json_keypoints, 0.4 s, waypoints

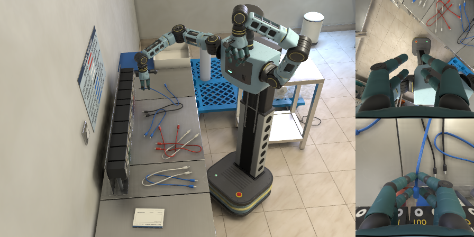R 401 -542 1023, -3 2 -100, 61 80 0, 0, tips 19 -4 131, 19 13 132, -19 16 131, -19 -9 131. L 316 154 1500, 0 0 -100, 0 -100 0, 26, tips 19 21 131, 19 -21 131, -19 -21 131, -19 21 131. Base. Camera 1325 1016 2325, -45 -60 -67, -77 64 -6
{"right": {"points": [404.3, -544.1, 1143.1, 394.9, -550.3, 1023.2, 407.3, -534.0, 1023.1], "thumb": [18.7, -3.7, 131.3], "index": [18.6, 13.0, 132.1], "middle": [-18.6, 15.6, 131.3], "ring": [-18.6, -9.3, 131.0]}, "left": {"points": [315.8, 154.3, 1620.4, 315.7, 131.6, 1500.3, 315.7, 177.2, 1500.4], "thumb": [18.6, 20.8, 130.9], "index": [18.6, -21.0, 131.2], "middle": [-18.6, -21.0, 131.2], "ring": [-18.6, 21.0, 131.2]}, "base": [0.0, 0.0, 0.000]}

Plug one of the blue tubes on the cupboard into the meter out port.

{"right": {"points": [404.5, -543.5, 1144.9, 396.5, -550.4, 1025.0, 408.6, -534.5, 1024.9], "thumb": [18.4, 10.6, 123.9], "index": [18.6, -9.7, 121.1], "middle": [-18.6, -6.1, 121.7], "ring": [-18.6, 10.1, 121.2]}, "left": {"points": [315.1, 154.3, 1620.6, 315.1, 131.5, 1500.5, 315.1, 177.1, 1500.6], "thumb": [18.6, 20.8, 131.6], "index": [18.6, -21.4, 131.3], "middle": [-18.6, -21.4, 131.3], "ring": [-18.6, 21.4, 131.3]}}
